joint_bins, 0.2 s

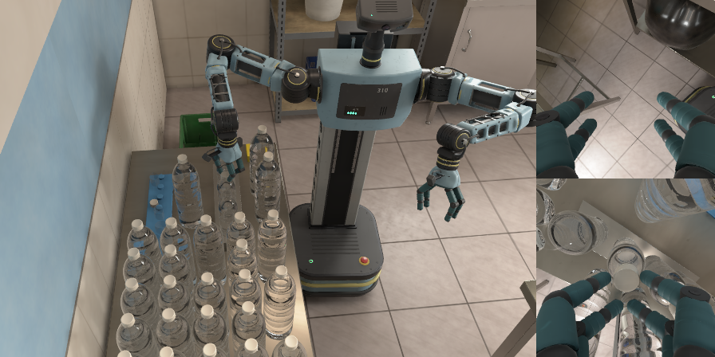R joints 67 121 -72 131 98 -82 153, 266 -457 230, 0 0 -100, -79 -61 0, 31, tips 17 -24 130, 19 24 130, -19 9 126, -19 -11 126. L joints 104 55 -95 122 79 -78 109, 486 158 294, 41 -7 -91, -70 -66 -27, 71, tips 19 43 131, 19 -44 131, -19 -44 131, -19 44 131. Torso joints 681. Base. Camera 1386 -365 1371, -69 2 -72, 2 100 1

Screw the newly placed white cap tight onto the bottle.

129 128 132 126 131 124 127 110 129 129 129 128 130 129 128 133 130 128 123 130 128 127 128 127 128 128 128 160 128 128 128 128 128 128 128 128 128 128 128 128 128 128 128 128
